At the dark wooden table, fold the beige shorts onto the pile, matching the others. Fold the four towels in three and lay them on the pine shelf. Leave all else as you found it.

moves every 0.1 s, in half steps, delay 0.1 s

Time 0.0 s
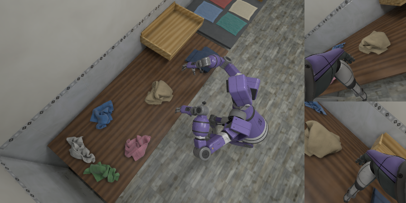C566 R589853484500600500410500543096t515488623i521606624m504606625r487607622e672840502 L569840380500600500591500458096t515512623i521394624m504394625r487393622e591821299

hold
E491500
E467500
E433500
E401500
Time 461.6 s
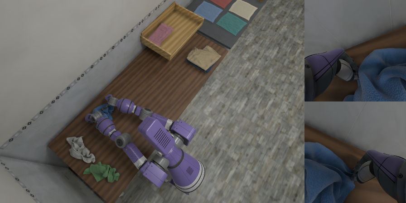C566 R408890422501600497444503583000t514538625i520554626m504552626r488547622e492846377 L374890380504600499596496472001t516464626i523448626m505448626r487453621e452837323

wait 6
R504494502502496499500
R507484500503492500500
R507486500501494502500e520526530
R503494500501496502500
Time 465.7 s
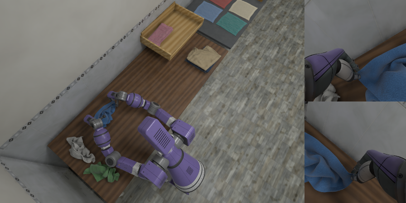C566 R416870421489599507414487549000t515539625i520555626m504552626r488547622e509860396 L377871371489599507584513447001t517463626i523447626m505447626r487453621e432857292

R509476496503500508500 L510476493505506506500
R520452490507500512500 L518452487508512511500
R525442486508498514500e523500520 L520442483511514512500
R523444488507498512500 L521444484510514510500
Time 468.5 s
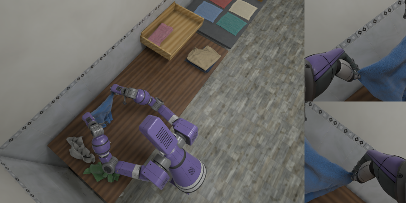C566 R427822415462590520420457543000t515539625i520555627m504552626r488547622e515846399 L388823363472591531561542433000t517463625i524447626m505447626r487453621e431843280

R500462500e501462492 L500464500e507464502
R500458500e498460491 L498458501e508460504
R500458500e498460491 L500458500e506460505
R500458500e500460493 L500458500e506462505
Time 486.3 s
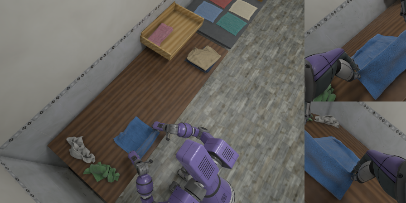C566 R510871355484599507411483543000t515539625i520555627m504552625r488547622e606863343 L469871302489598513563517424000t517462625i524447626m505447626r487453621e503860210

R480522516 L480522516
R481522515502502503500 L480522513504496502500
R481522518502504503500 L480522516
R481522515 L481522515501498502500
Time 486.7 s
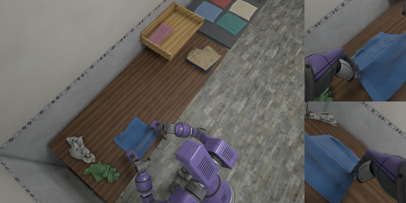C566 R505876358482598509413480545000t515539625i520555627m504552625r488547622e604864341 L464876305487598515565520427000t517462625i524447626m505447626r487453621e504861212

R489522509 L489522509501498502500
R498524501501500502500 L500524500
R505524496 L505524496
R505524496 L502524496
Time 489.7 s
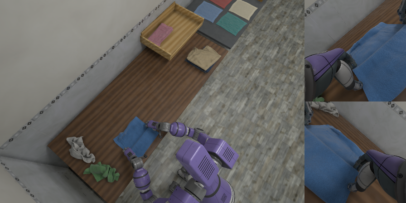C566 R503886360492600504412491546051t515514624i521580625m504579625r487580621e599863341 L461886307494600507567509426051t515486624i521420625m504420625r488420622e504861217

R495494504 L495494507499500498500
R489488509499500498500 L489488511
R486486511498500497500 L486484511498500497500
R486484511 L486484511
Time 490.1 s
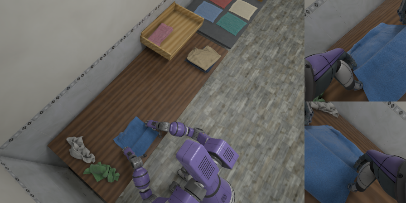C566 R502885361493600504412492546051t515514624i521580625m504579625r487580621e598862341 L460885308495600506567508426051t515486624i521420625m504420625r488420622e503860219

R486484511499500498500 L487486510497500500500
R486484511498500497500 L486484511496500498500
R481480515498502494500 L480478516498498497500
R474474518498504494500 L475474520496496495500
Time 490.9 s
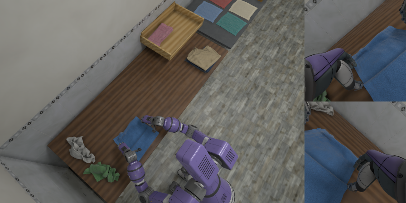C566 R493876368500600500413500550051t515514624i521580625m504579625r487580621e584854345 L452876315500600500569501428051t515486624i521420625m504420625r488420622e496853232

R453500537 L451500538500494500500
R453500534500504500500 L453500537501496502500
R453500537501506502500 L453500537501496502500
R456500535501506502500 L456500535501496502500
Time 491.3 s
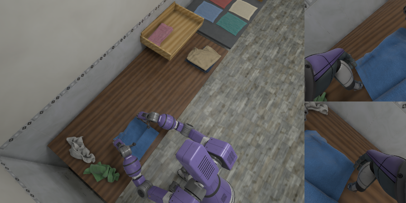C566 R482875377500600499415501553051t515514624i521580625m504579625r487580621e571845345 L440875324501600500572499431051t515486624i521420625m504420625r488420622e493844245

R473500521 L473498521
L492500506
L500500500
hold
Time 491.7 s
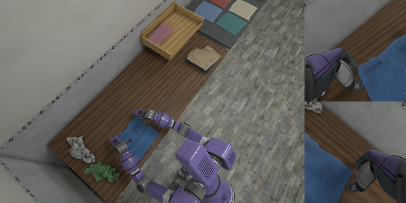C566 R477875381500600500416500554051t515514624i521580625m504579625r487580621e567842345 L435875328500600500573500432051t515486624i521420625m504420625r488420622e492841249

R497504502t500503500i500498500m500497500r500497500 L498504501
R485516510499502498500t500504500m500499500r500496500 L493518511499498498500
R471530515499504496500t500512499i500494500m500497500 L488534520498500497500
R465538517499504496500t500502500i500497500m500498500 L484542525496500498500
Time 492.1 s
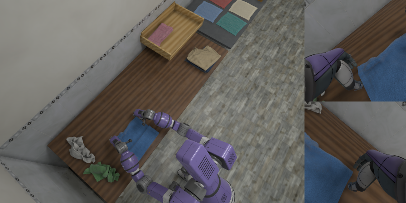C566 R476877381500600499416501555047t515516624i521578625m504578625r487577621e566841345 L435877328501600500573499432051t515486624i521420625m504420625r488420622e492841250

R468538515498504497500t500507500i500496500m500497500 L483540524496500498500
R483530508t500496501i500501500m500499500 L490530513
R494524502i500501500 L498522504
R500522500 L500518500
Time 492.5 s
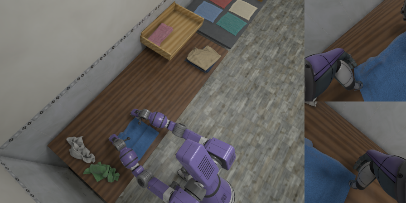C566 R470884384503600497418504557037t515522624i521574625m504575625r487576621e557833342 L432885333503600497573496432051t515486624i521420625m504420625r488420622e493836258

R502520499 L500520500
R503522500 L500520500
R503520500 L500516500
R500512500 L500510500
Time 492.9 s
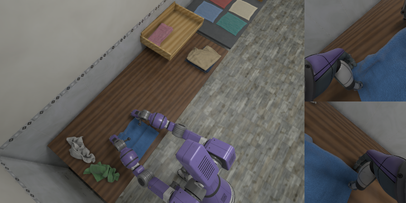C566 R470890384503600498418504557042t515518624i521576625m504575625r487576621e556834340 L432890333502600497573496432051t515486624i521420625m504420625r488420622e494837259

hold
R500502500
hold
Rt500503500i500498500m500498500r500498500 Lt500497500i500502500m500502500r500503500
Rt500505500i500496500m500495500r500495500 Lt500494500i500504500m500504500r500505500
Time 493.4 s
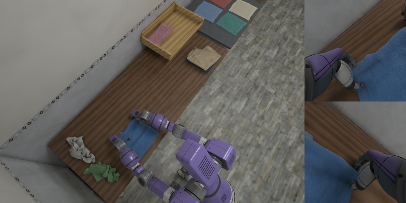C566 R470891384503600498418503557042t515518624i521576625m504575625r487576621e556834340 L432890333502600498573497432050t515486624i521421625m504421625r488420622e494837259

Rt500505500i500496500 Lm500504500r500505500
Rt500505500i500496500m500495500r500495500 Li500505500m500504500r500505500
Rt500505500i500496500m500495500r500496500 Lt500496500m500504500r500505500
Rt500505500i500496500m500495500r500496500 Li500504500m500504500r500505500
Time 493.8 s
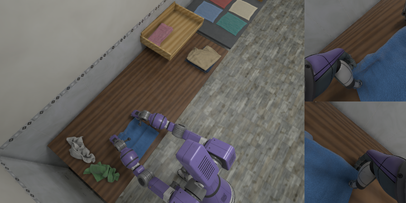C566 R470891384503600498418503557032t515523625i521571625m504570625r487570621e556834340 L432890333502600498573497432041t515481624i521425625m504425625r488426622e494837259

Rt500505500i500496500m500495500r500496500 Lt500497500i500504500m500504500r500505500
Rt500505500i500496500m500495500r500496500 Lt500496500m500504500r500505500
Rt500506499i500496500m500495500r500496500 Li500504500m500504500r500505500
Rt500506499i500496500m500495500r500496500 Lt500496500m500504500r500505500
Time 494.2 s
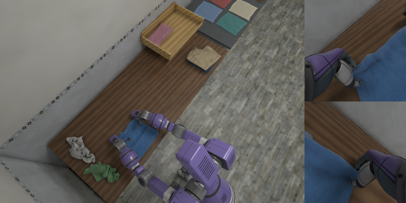C566 R470891384503600498418503557022t515527625i521566625m504563625r487565621e556834340 L432890333502600498573497432033t515478624i520429625m504430625r488432622e494837259

Rt500506500i500496500m500495500r500496500 Lt500496500i501504500m500504500r500505500
Ri500496500m500495500r500496500 Lt500496500i501504500m500504500r500505500
Rt500505500i500495500m500495500r500495500 Lt500495500m500504500r500505500
Rt500507499i500495500m500495500r500495500 Lt500495500i500503500m500504500r500505500
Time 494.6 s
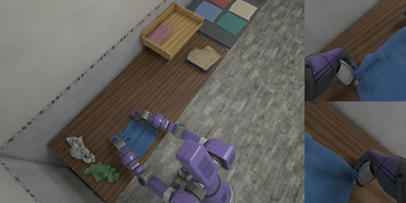C566 R470890384503600498418503557014t515530625i521561625m504558626r487560621e556834340 L432890333502600498573497432025t515474624i521433625m504435625r488439622e494837259

Rt500508499i500495500m500494500r500495500 Lt500495500i500503500m500504500r500505500
Rt500508499i500494500m500494500r500495500 Lt500495500i500503500m500504500r500506500
Rt500502499i500494499m500494499r500495500 Lt500495500i500503501m500504501r500506500
Ri500493499m500493499r500495500 Lt499494499i500503500m500504500r500506500
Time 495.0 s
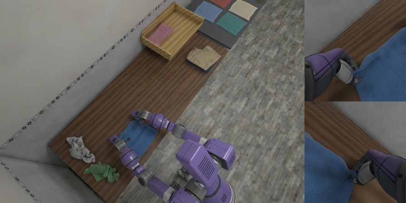C566 R470890384503600498418503557007t515534625i521557626m504554626r487555621e556834340 L432890333502600498573497432017t516470625i521436625m504439625r488444622e494837259

Ri500493499r500495500 Lt499494500i500504500m500505500r500506500
Rr500495500 Lt500494500i500506500m500506500r500505500
Ri500494499r500497500 Lt500494500m500506500
Rt501510498i499495498m500496498 Lt500492499i500506500m500506499
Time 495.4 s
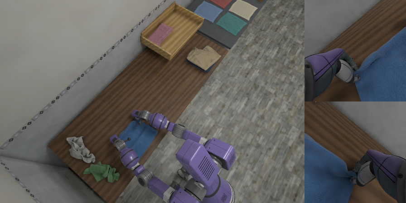C566 R470890384503600498418503557005t515531625i521552626m504549626r487548622e556834340 L432890333502600498573497432008t515466625i521441626m504444626r487452622e494836259

Rt502523493i499489495m501493496 Lt500491499i500507499m500507499
Rt504534487i498484492m501489494 Li500507499m500507499
Rt504536484i498482491m501488493 Lt500496499i500508499m500505499
Lm500502498
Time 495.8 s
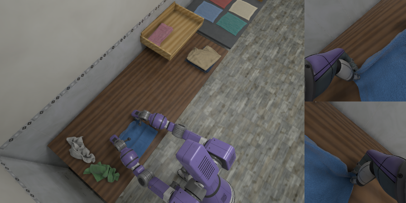C566 R470890384503600498418503557002t515532625i522549625m504549626r487547622e556834340 L432890333502600498573497432003t515463626i522444626m504447627r487453622e494836259

Li499508498
Rt504534485 Lt501481494i499509496m500507497
Lt503470489i498514494m501510496
Lt504461482i498520490m501513494
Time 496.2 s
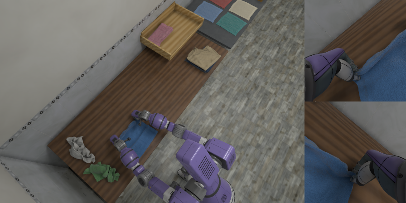C566 R470890384503600498418503557002t515534625i521551626m507549626r487547622e556834340 L432890333502600498573497432002t515465626i522448626m504448626r487453622e494836259

Lm501512494
hold
hold
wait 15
R503490498501498502500 L502492493
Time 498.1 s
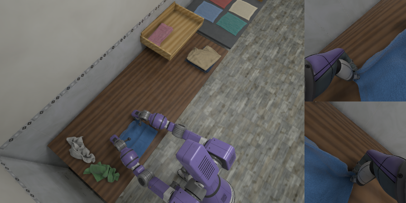C566 R470890384503600498418503557002t515534625i521551626m507549626r487547622e556834340 L432890333502600498573497432000t514462626i520446626m503449626r487453622e494836259

R508476497 L505480491501500502500
R509470495502498503500 L505472491
R511468494502496503500 L505470491502500503500
R511470494501496502500 L505468493
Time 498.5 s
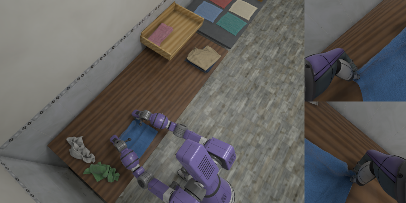C566 R472886383501600499417501556002t515534625i521551626m507549626r487547622e561839342 L433885331501600499573498432000t514462626i520446626m503449626r487453622e494840254

R509472495501498502500 L505474493501500502500
R506482498501498502500 L503484495
hold
hold
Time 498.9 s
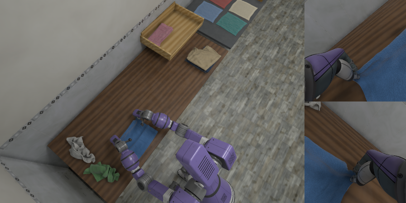C566 R473881382500600500416500554002t515534625i521551626m507549626r487547622e563840343 L434881330500600500573500432000t514462626i520446626m503449626r487453622e493841252

hold
hold
hold
R509490495 L508488494500498500500
R515480490500498500500 L517478486e496510475
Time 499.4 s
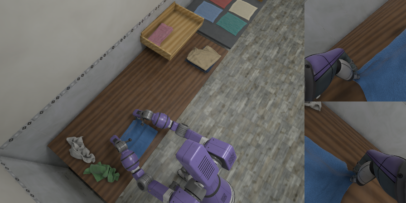C566 R473881382500600500416500554002t515534625i521551626m507549626r487547622e563840343 L434881330500600500573500432000t514462626i520446626m503449626r487453622e493841252

R519476488500496500500 L522476483500496500500e495512471
R517476486 L520478484
R519478488499498498500 L519478485500498500500
R520476487500496500500e520506512 L520476484500498500500
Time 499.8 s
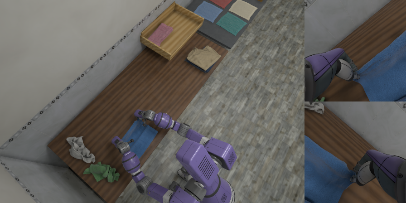C566 R477875380500600501415500553002t515534625i521551626m507549626r487547622e567843345 L439875327500600500575500434000t514462626i520446626m503449626r487453622e493843247

R522482483500496503500 L524482482501500502500
R525488480501496504500 L525486480504502502500
R527488479502494503500 L527490479504504502500
R528488481504494505500 L527488479504504505500
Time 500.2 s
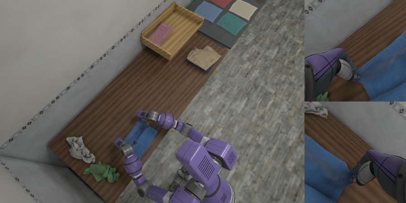C566 R483871375497600502413497549002t516534625i521551626m507549626r487547622e575847347 L445871322498600502574503433000t514462625i520446626m503449626r487453622e493848240

R527490479502496506500 L527488479504506505500
R528490481502496506500 L527490479504506505500
R527496479502496503500 L527498479502504503500
R527504479502496503500 L526504477502502503500
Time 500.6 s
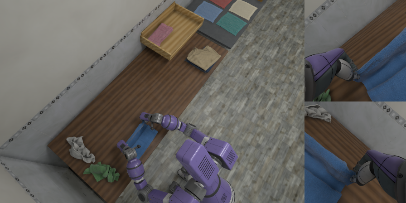C566 R489869371493600504412492546002t516534625i521552626m507549626r487547622e582852347 L451869318494600505571508430000t514462625i520446626m503449626r487453622e495852233

R527508479502496506500 L526508477505502503500
R528508481502498506500 L528508478505504503500
R530508479501498504500 L528508478504504505500
R528508478501496504500 L527508479502502503500
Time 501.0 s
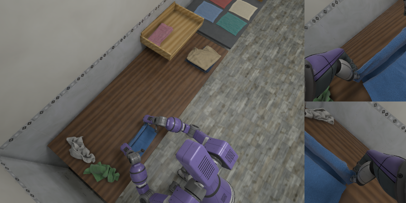C566 R495871366489599506411487544001t516534625i521552626m507550627r487547622e590857345 L456871313491599509569513429000t514462625i520446626m502449626r487453622e498856225

R525514480 L525514480501502502500
R520518484m498488493 L522518483
R519520485 L519520485
R522520486 L519520485
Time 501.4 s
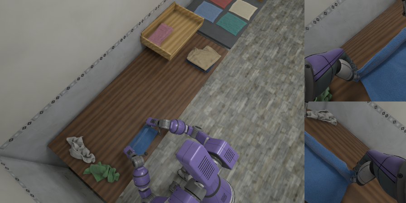C566 R500874362487599506411486543001t515534625i521552626m502549626r487547622e596860343 L461874309490599510569514429000t514462625i520446626m502449626r487453622e501859220

R522520486 L520522484
R519518485 L520520484
R516520488500502497500 L515520486499498498500
R513520490 L511518489498496497500
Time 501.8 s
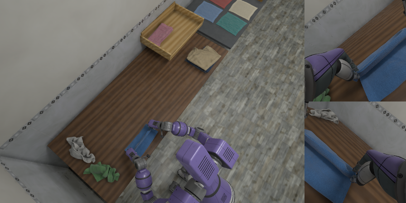C566 R504879359488599506411487544001t515534625i521552626m502549626r487547622e601863341 L466879306490599510569514429000t514462625i520446626m502449626r487453622e504861216

R511518491498502497500 L511518491498498497500
R511518491496504495500 L511520491496498495500
R511520491498504494500 L511520491495496497500
R511518491499502496500 L511518491
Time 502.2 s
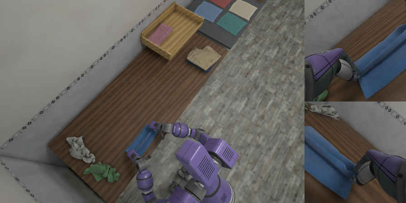C566 R507883357491600505412490546001t515534625i521552626m502549626r487547622e602864340 L468883304493600507571510430000t514462625i520446626m502449626r487453622e506863215

R506510495 L506510495499498498500
hold
hold
R500502500499500498500t504533486i498480491m503489494 Lt504465483i500520491m502511494
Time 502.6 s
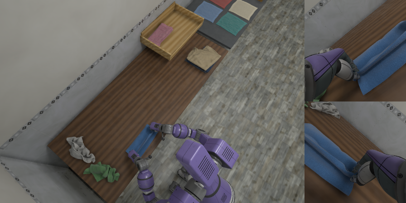C566 R507884356492600505412491546001t515534625i521552626m502549626r487547622e603865339 L469884303494600506572509431000t514462625i520446626m502449626r487453622e507863214

Rt502520492i499492496m502499497r499509502 L500500500499500498500t503479491i501509496m502500498r499491501
R500500500499500498500t500494500i500515501m501519501r499524502 L500500500498500497500t501507499i502487501m500482501r499477502
R500500500498500497500t499477500i500527500m500534501r498535500 Lt500526500i501472500m500470500r499470501
Rt500472500i500533499m501529500r501525499 L500502500499500498500t500531500m501474500r500472499
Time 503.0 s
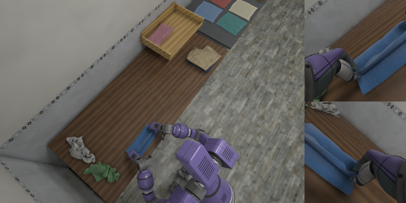C566 R508884356493600504412492547010t515534624i521559626m503559626r486562624e603865339 L469884303495600505572507431007t515462624i521440627m503440626r486438624e506863215

R498498501499500498500i500521498m501515498r502511498 L500502500t500525499i499482498m502487498r501484498
R498498501499500498500t500491499i500509499m501506498r502506499 L500500500496500498500t500510499i500492499m501492499r501491498
R500500500499500498500t500498500i500501500 Li500497499r501497499
R500502500500500497500i500499500 L500500503499502498500
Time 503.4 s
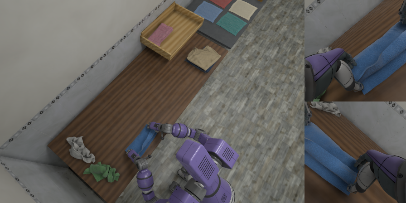C566 R507884356495600502412494547060t515509624i521585625m504583625r488582622e602864340 L469884303496600503572505431059t515491624i521416626m504418625r487416622e506863215

R500500500499500496500i500499500 L500500500499500498500m500499500
Rt500501500 L500500500499500498500
R500500500499500498500 L498500501499500498500
R500502500499500498500 L498500501498500497500
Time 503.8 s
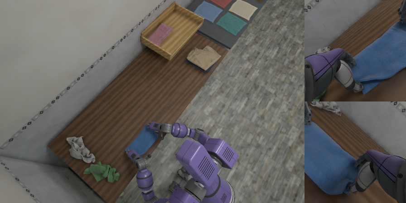C566 R508884356497600502412497547060t515509624i521584625m504584625r488584622e601864340 L469884303497600502572504431060t515491625i521416625m504416625r488415622e506862216

R498500501499500498500
R498500501499500498500 L500500500499500498500
R500500500498500497500 L500500500499500498500
L500500500499500498500
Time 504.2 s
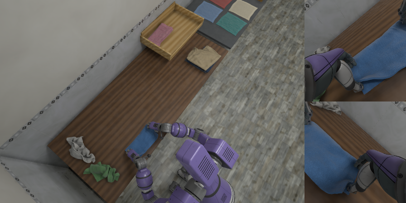C566 R508884356499600500412499547060t515509624i521584625m504584625r488584622e600863340 L469884303499600501572501431060t515491625i521416625m504416625r488415622e505862217

L500500500499500498500
L500500500499500498500
hold
R500500500499500498500
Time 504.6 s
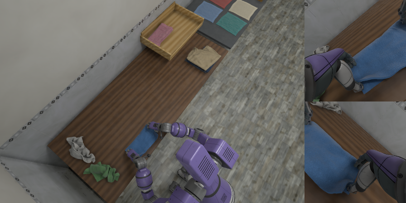C566 R508884356499600500412499547060t515509624i521584625m504584625r488584622e599863340 L469884303500600500572500431060t515491625i521416625m504416625r488415622e505862217

hold
hold
R508496494 L508496494
R516492488 L517492486
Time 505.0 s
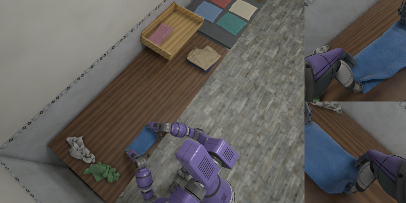C566 R508884356500600500412500547060t515509624i521584625m504584625r488584622e599863341 L469884303500600500572500431060t515491625i521416625m504416625r488415622e505862217

R520492484 L520492484
R520492484 L519492485
R519492485 L519492485
R519488485 L519488485
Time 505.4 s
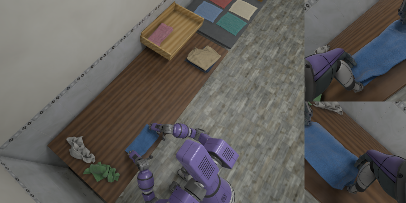C566 R513882352500600500412500547060t515509624i521584625m504584625r488584622e603864340 L474882299500600500572500431060t515491625i521416625m504416625r488415622e506862214

R520474490501498502500e516494510 L515476483501504502500e491492482
R523462494502494503500 L509462483502510503500
R522456496502492503500 L505456483502512503500
R520458497502494503500 L505458483501510502500
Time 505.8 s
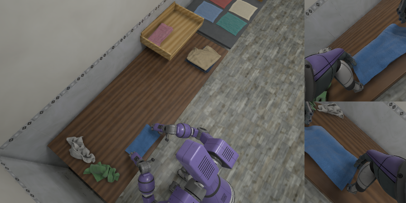C566 R517876351498600501410498544060t515509624i521584625m504584625r488584622e606863342 L476876296498600502569503427060t515491625i521416625m504416625r488415622e504861211

R513476497 L503476490500506500500
R504492499 L500492497
hold
hold
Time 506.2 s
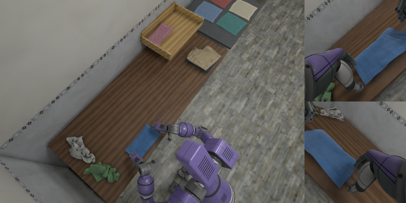C566 R519871350497600502409496542060t515509624i521584625m504584625r488584622e607862344 L477871294498600502566503425060t515491625i521416625m504416625r488415622e503859209

R493510495504500512500
R490518490510502523500
R492520486513504526500
R490520485514504527500
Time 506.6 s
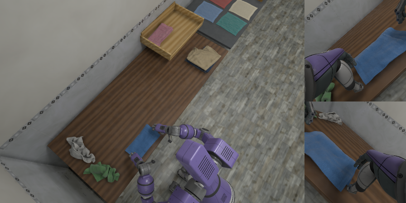C566 R517874349486599507411485543060t515509624i521584625m504584625r488584622e611864341 L477871294498600502566503425060t515491625i521416625m504416625r488415622e502859209

R489520486514504527500
R489522489514502527500
R490522487514502527500
R490522487511504524500
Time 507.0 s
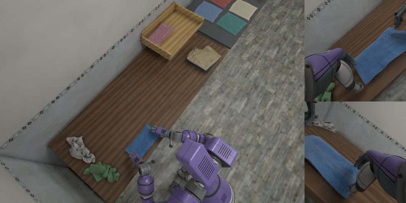C566 R514879346464591519419460542060t515509624i521584625m504584625r488584622e622870329 L477871294498600502566503425060t515491625i521416625m504416625r488415622e502859209

R493522491507502515500
R496520498
R498522501
R500522503
